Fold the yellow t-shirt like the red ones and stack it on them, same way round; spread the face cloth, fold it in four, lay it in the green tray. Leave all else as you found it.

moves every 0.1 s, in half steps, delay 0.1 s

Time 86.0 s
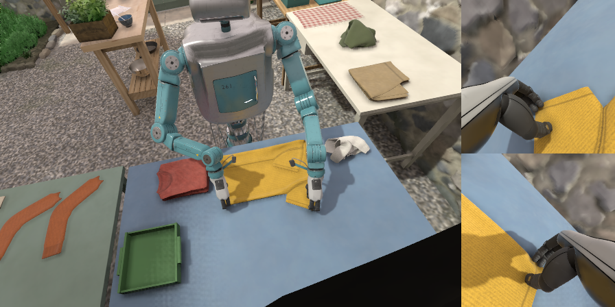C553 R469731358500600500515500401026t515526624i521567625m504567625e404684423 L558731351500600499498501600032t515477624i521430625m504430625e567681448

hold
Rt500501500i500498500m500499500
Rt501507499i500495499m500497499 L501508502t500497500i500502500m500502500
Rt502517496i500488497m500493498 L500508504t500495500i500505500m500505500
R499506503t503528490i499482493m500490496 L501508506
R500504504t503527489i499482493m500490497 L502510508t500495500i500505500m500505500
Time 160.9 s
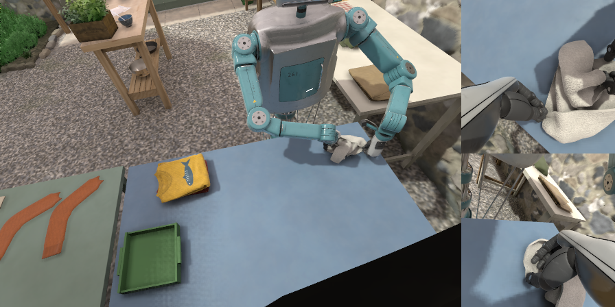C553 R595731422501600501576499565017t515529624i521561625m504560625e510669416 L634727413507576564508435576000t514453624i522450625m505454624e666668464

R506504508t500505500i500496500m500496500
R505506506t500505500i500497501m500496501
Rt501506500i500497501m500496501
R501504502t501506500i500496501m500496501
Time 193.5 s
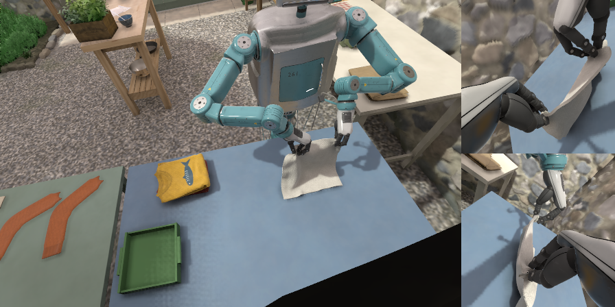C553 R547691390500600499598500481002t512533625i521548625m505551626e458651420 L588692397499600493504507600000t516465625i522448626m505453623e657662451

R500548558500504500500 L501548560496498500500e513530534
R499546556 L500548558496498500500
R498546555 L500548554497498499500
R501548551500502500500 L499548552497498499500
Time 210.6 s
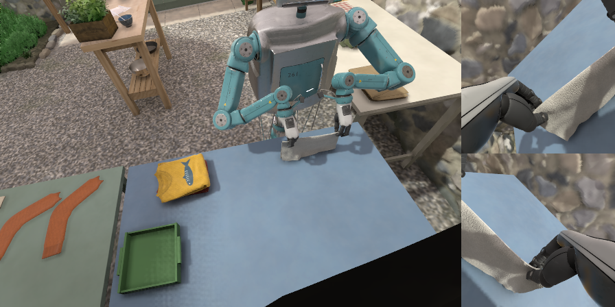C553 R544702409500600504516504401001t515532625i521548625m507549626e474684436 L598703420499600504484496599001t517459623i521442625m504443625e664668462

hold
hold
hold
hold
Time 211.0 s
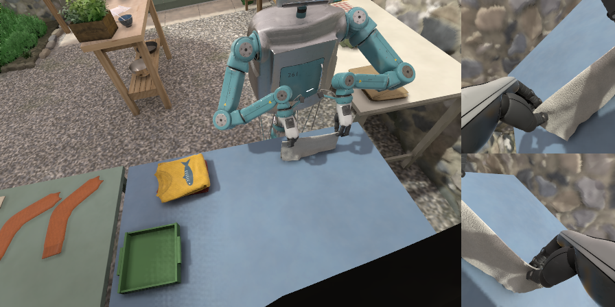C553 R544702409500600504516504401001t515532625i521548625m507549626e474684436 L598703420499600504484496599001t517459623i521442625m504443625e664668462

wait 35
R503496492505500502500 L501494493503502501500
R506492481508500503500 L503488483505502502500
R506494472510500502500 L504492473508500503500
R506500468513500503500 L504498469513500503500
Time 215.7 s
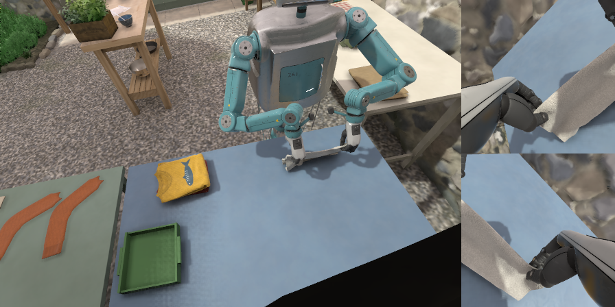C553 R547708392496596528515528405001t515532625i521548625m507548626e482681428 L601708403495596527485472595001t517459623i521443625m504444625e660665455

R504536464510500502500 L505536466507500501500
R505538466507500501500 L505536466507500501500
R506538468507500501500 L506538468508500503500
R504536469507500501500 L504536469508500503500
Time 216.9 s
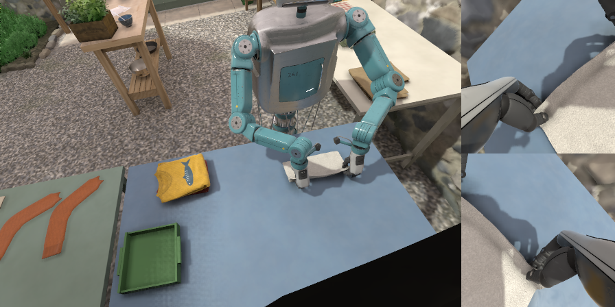C553 R550728376493590542514543411001t515532625i521548625m507548626e493679424 L603728387493591542486458590001t517460623i521443625m504444625e647667448

L500500500
hold
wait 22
R500500500499500498500
R498496501492500497500t502524491i498488494m498494496 L500500500493500499500t500485494i499511496m500505498
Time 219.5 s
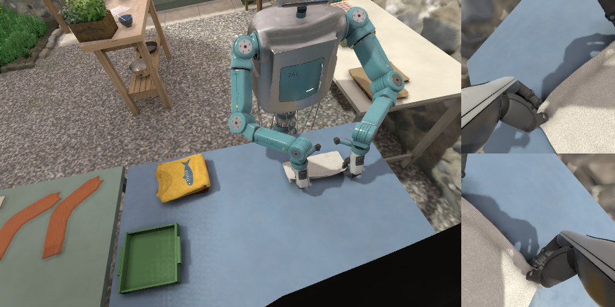C553 R550728376493591542514542411001t515532625i521548625m507548626e493679424 L603728387493591541486458590001t517460623i521443625m504445625e647667448

R497494504485500496500t501509496i500504500m498506499 L501500502485500496500t499499499i500500499m500496500
R498498505478500496500t500494499i500518502m499520500 L502498504478500496500t498514501i500488500m500486500
R500500504473500496500t499489499i499521501m499524501 L500498504474500497500t498518501i500485500m500486500
R500500504473500496500t499485501i498520500m499519500 L500500504473500496500t498519501i500485501m500487500
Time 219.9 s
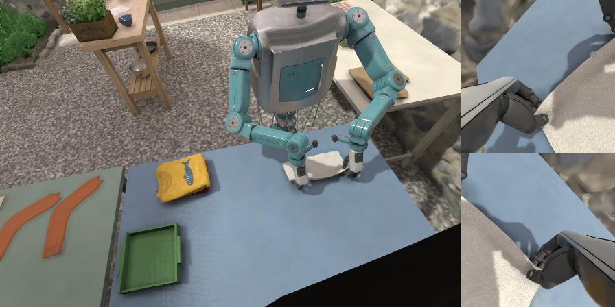C553 R550728376496596527515527405020t515529624i522562626m505565626e488682428 L604728387496596527485472595021t516470624i521434625m504433625e651669452

R500500504473500496500t500492501m499508500e471510519 L499502503473500496500t499510500i500493500m500494500e522508521
R499502503473500496500t500497500i499505499m500501499 L497502504473500496500t500503500i500499500
R499502503473500496500i500501500 L499500503473500496500
R499500503473500496500t500501500i500499500 L499502503473500496500
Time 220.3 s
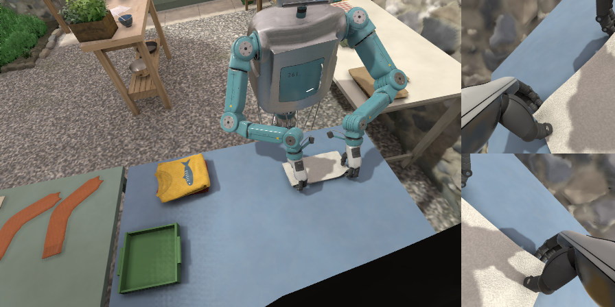C553 R550728376499600510516510402037t515521624i521573625m504573625e483684431 L603728386499600510485490598037t515479624i521427625m504428625e654671455

R500500500473500496500 L500502500473500496500
R502502495478500496500 L500502496479500497500
R502502490485500496500 L502500490483500497500
R502500481490500498500 L504500482490500498500
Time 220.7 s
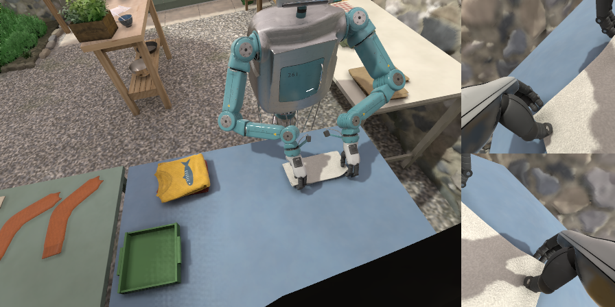C553 R550728374502600492516492402036t515521625i521572626m504573625e480687436 L604728385501600492484508598036t515479624i521428625m504427625e656674460

R504502476 L504500476495500498500
R505500470497500499500 L504500469
R504500469 L506500468498500501500
R506498468 L504498469
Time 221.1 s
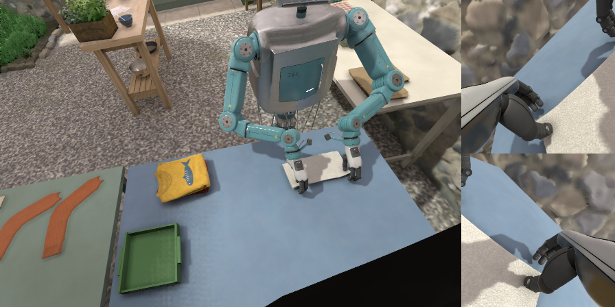C553 R551728368502599488516488402036t515521625i521572626m504573625e482686434 L605728379502599488484512598036t515479624i521428625m504427625e654674458

R505498470 L505498470
R504494473 L504496473
R504490476 L504490476e494486483
R503476483503500501500 L503476483504500500500
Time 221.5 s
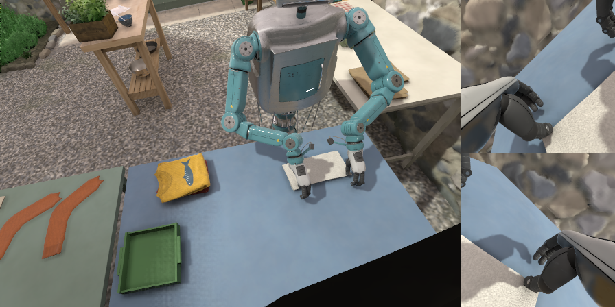C553 R552727363502599488516488402036t515521625i521572626m504573625e484685432 L605727373502599488485512598036t515479624i521428625m504427625e653673456

R501460493507500501500 L501460493507500501500
R498446510510500502500e494480479 L498446510508500503500
R495440521508500503500 L497440521509500500500
R497460517505500502500 L498460519
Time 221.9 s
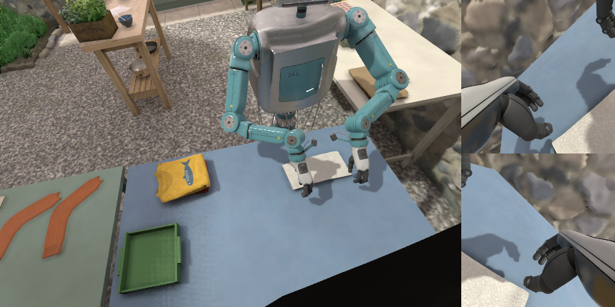C553 R552718363501600493516493401036t515521625i521572626m504573625e484682428 L606718374501600493484507598036t515479624i521428625m504427625e654669453

R499486507 L499486507503500501500
hold
hold
R506500508500486500500t500497500i500503500m500502500 L507494510
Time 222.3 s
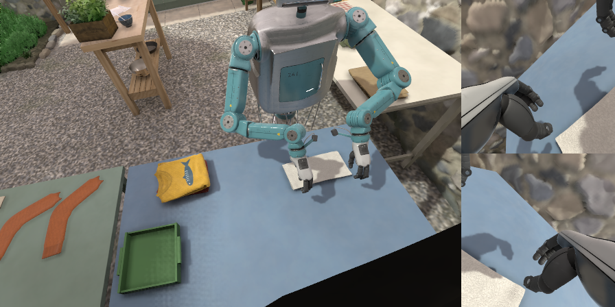C553 R551714364501600495516495401036t515521625i521572626m504573625e484680427 L605715375501600495484505599036t515479624i521428625m504427625e655667453

R513500516500474500500t500492500i500508500m500508500 L516486519
R514498520503468501500t500486500i500513500m500513500 L520484521
R514498520503468501500t500483500i500516500m500516500 L520486521
R513498518500468500500t500487500i500513500m500512500 L518486522
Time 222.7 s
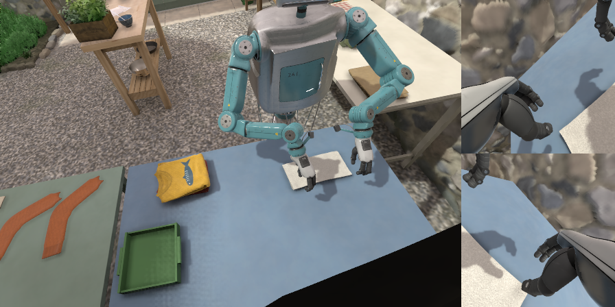C553 R554714368501600496537496407062t515509625i521585626m504585625e480679427 L609712379500600494484506599036t515479624i521428625m504427625e660666456

R513498518500468500500m500507500 L518486522
R516498519503468501500 L520486521
R515498517503468501500 L520486521e524486512
R513500518502468499500 L520484521
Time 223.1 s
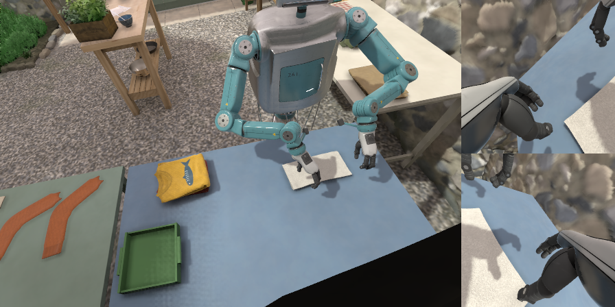C553 R557714372501600497558497418076t515501625i521592626m504592625e478677426 L613709384500600495484505599036t515479624i521428625m504427625e665664459

R514498520502468499500 L518484522
R514498520501470502500 L518486522
R513498518501470502500 L520486521
R513500518503468501500 L520486521
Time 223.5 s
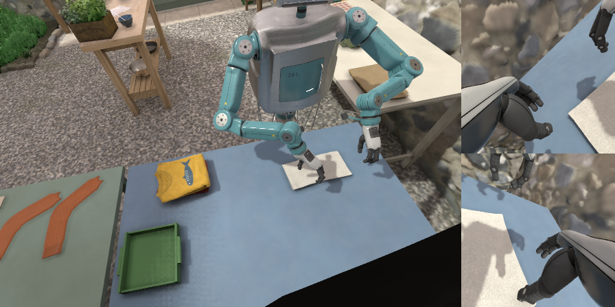C553 R560714376501600498573497432076t515501625i521592626m504592625e477676425 L617706388500600494484506599036t515479624i521428625m504427625e669663462

R513500518502468499500 L518484522
R516504519502468499500 L517482525
R516508519500468500500 L514480529
R518510518501466502500 L513478531
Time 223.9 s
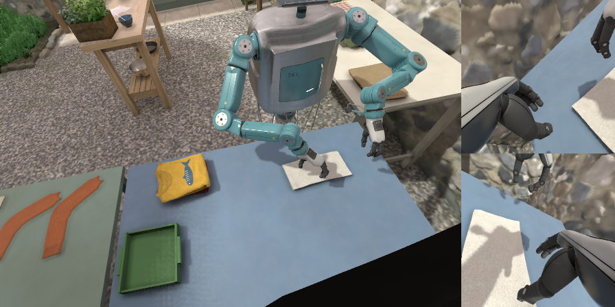C553 R563714380502600499587498452076t515501625i521592626m504592625e477674423 L621702394500600495484505599036t515479624i521428625m504427625e673661466

R518512518501466502500 L513476531
R518512518500468500500 L513476531
R516510519500468500500 L513478531
R516510519500466500500 L513478531
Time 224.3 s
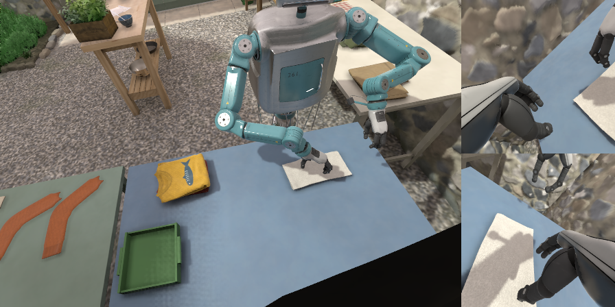C553 R567717384501600499597499475076t515501625i521592626m504592625e479673421 L623697401500600494484506599036t515479624i521428625m504427625e678658471

R516512519501466502500 L514478533502500499500
R518512518501468502500 L516476532
R518512518500468500500e521492489 L515476530
R516512519500466500500 L513478531
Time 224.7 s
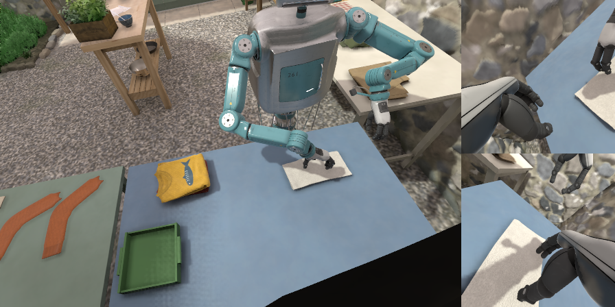C553 R571719388500600500600500500076t515501625i521592626m504592625e483672419 L627692407501600495484505599036t515479624i521428625m504427625e682655476

R515514517501468502500 L512478532
R512528514501476502500 L510478533
R507542510500486500500 L509478531
R503530505500494500500 L504486521
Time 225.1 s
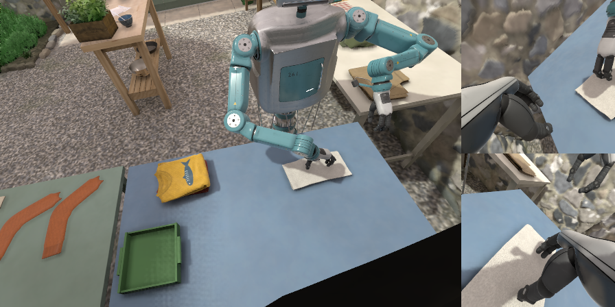C553 R574724391500600500598500520076t515501625i521592626m504592625e488672418 L629687414501600495484505599036t515479624i521428625m504427625e685651481

R501510502500498500500
hold
hold
R499506498
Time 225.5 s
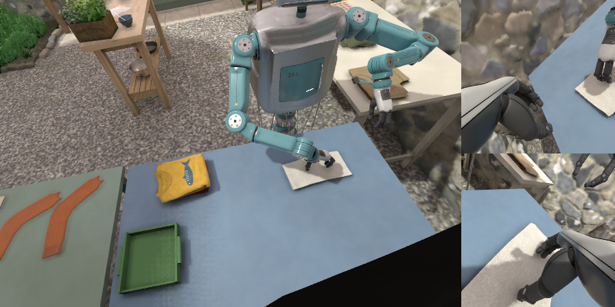C553 R574727392500600500598500522076t515501625i521592626m504592625e490673419 L630686416501600495484505599036t515479624i521428625m504427625e686649483

R499510498
R499512498
R499512498
hold
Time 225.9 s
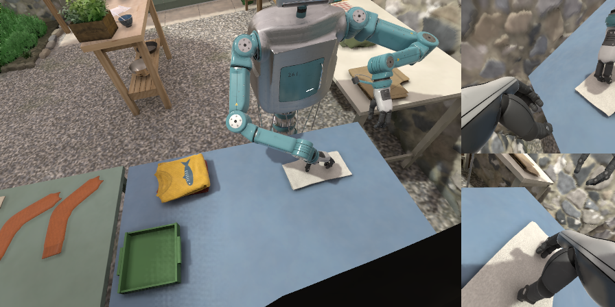C553 R574729391500600500598500522076t515501625i521592626m504592625e490673419 L630686416501600495484505599036t515479624i521428625m504427625e686649483

hold
hold
R500502500
R500506500
R500508500
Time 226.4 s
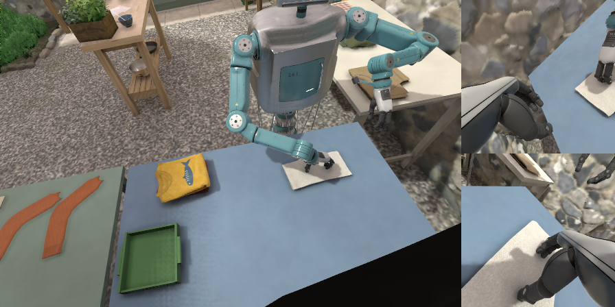C553 R574729391500600500598500522076t515501625i521592626m504592625e490674419 L630686416501600495484505599036t515479624i521428625m504427625e686649483

R500510500
R500508500
R498508501m500501500
hold
hold
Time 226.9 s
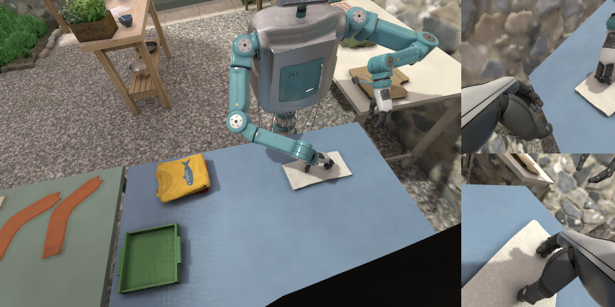C553 R574730391501600500598500522076t515501625i521592626m504592625e491674420 L629686416501600495484505599036t515479624i521428625m504427625e686649483

hold
R500508500i500500499
hold
Rt501501500
hold
Rm499502501
Ri500500501
hold
Rt501502500
Rt500505500i500495500m500495500
Ri500496500
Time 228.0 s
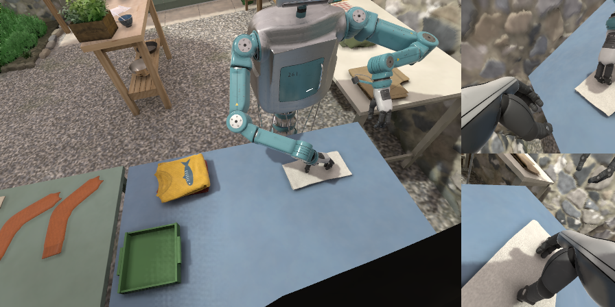C553 R574730391501600500598499522076t515501624i521592626m504592625e491674419 L629686416501600495484505599036t515479624i521428625m504427625e686649483

Rt500506500i500496500
Rt500506500i500495500m500495500
Rt500506500m500495500
R496510500t500506500i500495500m500495500
Rt500506500i500495500m500495500
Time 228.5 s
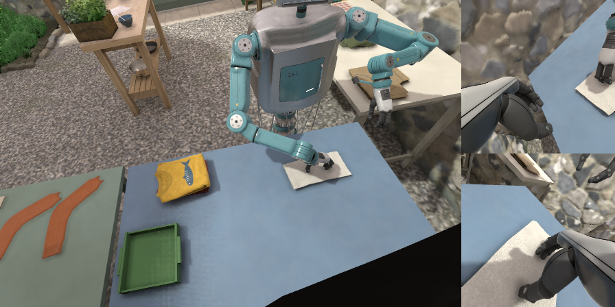C553 R574730391501600500598499522066t515506624i521587625m504586625e491674420 L630686416501600495484505599036t515479624i521428625m504427625e686649483

Rt500506500i500494500m500495500
Rt500506500m500495500
R498508501t500506500i500495500m500495500
Ri500495500m500495500
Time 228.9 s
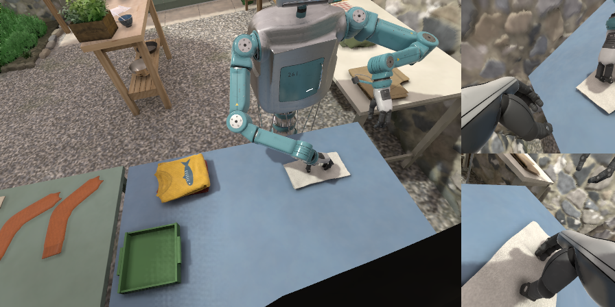C553 R574730391501600500598499522060t515509624i521584625m504583625e491674420 L630686416501600495484505599036t515479624i521428625m504427625e686649483

Rt500505500i500495500m500495500
Rt500505500i500495500m500495500
Ri500495500
Rt500505500i500495500m500495500
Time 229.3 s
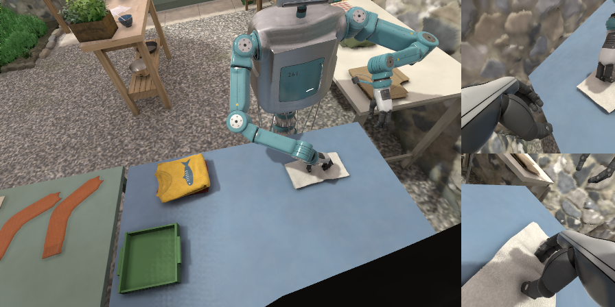C553 R574730391501600500598499522052t515512624i521580625m504578625e491674420 L630686416501600495484505599036t515479624i521428625m504427625e686649483

Ri500495500
Rt501505500i500495500m500496500
Ri500495500m500496500
Rt501505500i500495500m500496500
